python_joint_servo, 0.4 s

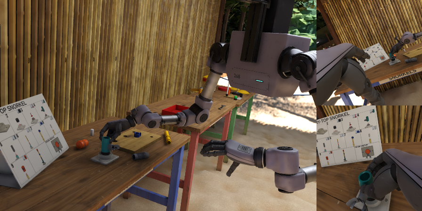R joints -2 15 94 -2 -34 80, 557 -370 98, 61 43 -67, 59 -81 2, 30, tips 17 25 124, 22 69 125, 5 70 125, -12 43 56, -28 40 51. L joints -13 32 101 -72 57 108, 393 180 202, 18 -64 -75, -51 59 -63, 96, tips 15 12 123, 26 -105 124, 5 -106 125, -16 -106 122, -40 -102 103. Torso joints 490. Base. Camera 1113 832 587, -55 -80 -22, -83 54 11
right.servo_j([-0.043, 0.255, 1.637, -0.032, -0.599, 1.403])
right.gripper.move(0.030)
right.move_thumb(0.017, 0.025, 0.124)
right.move_index(0.022, 0.069, 0.125)
right.move_middle(0.005, 0.070, 0.125)
right.move_ring(-0.012, 0.043, 0.056)
right.move_little(-0.028, 0.040, 0.051)
left.servo_j([-0.221, 0.561, 1.765, -1.254, 0.992, 1.888])
left.gripper.move(0.096)
left.move_thumb(0.015, 0.012, 0.123)
left.move_index(0.026, -0.105, 0.124)
left.move_middle(0.005, -0.106, 0.125)
left.move_ring(-0.016, -0.106, 0.122)
left.move_little(-0.040, -0.102, 0.103)
torso.move(0.490)
base.move(0.000, 0.000, 0.000)

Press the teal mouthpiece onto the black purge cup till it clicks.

right.servo_j([-0.054, 0.233, 1.602, -0.037, -0.611, 1.398])
right.gripper.move(0.015)
right.move_thumb(0.023, 0.078, 0.092)
right.move_index(0.019, 0.037, 0.112)
right.move_middle(0.005, 0.041, 0.111)
right.move_little(-0.027, 0.040, 0.051)
left.servo_j([-0.236, 0.579, 1.778, -1.239, 0.981, 1.888])
torso.move(0.488)
